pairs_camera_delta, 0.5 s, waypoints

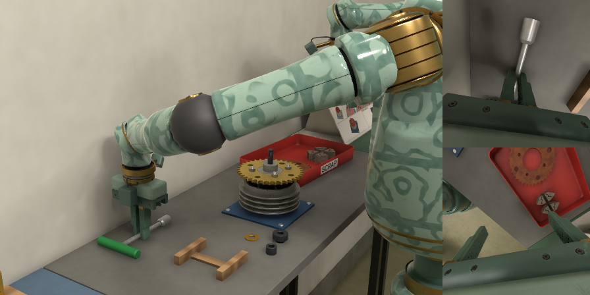R 304 -129 1487, -1 95 32, -44 -29 85, 110. L -166 178 1193, 0 95 31, 83 17 -53, 8. Base. Camera 1402, 0 -95 -32

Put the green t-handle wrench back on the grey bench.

R: position x=+0 y=+0 z=+0 | L: position x=+1 y=-2 z=-1 rotation rx=-0.1 ry=+0.0 rz=+0.0 grip=+22 | base forward=+0 left=+0 turn_left=+0.0
